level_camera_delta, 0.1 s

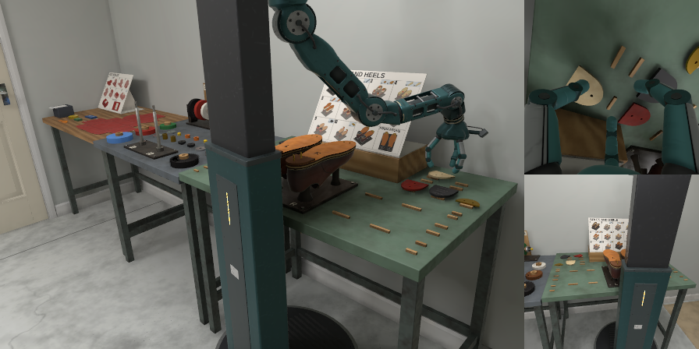R 596 488 1283, -11 99 -6, -74 -12 -66, 76, tips 0 -47 152, 40 23 152, -40 23 152. Base. Camera 553, -2 35 94, 100 6 0

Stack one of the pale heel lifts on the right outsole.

R502500509500500500495t500504500i496498499m504498499 B500500500
